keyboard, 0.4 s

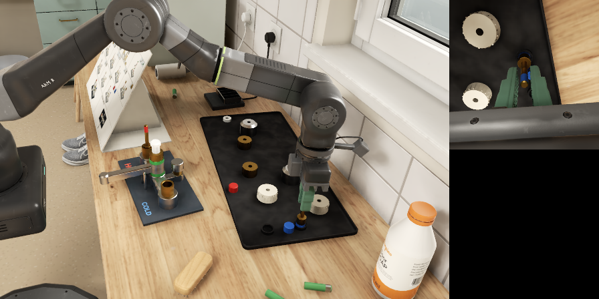R 192 594 689, 0 100 0, 3 0 -100, 15. Base. Camera 670, 2 56 83, 100 -4 0

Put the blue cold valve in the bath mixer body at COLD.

> a1 r9 x15
